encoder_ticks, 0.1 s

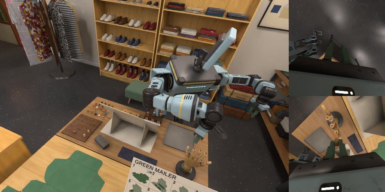R joints 130 35 -89 84 -78 103 18, 545 -208 1097, -3 -2 -100, 55 -84 0, 14. L joints 114 80 -75 122 98 -102 -49, 386 392 1030, 1 -1 -100, 100 -3 1, 23. Torso joints 426. Base. Camera 893 -653 1703, -75 26 -60, 26 96 10
3530,2442,1038,3004,1165,3225,2249,14,3349,2959,1195,3435,3161,889,1494,23,426,0,0,2048

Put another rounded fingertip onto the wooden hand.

3519,2427,1042,2984,1154,3227,2141,0,3349,2959,1195,3435,3161,889,1494,23,426,0,0,2048
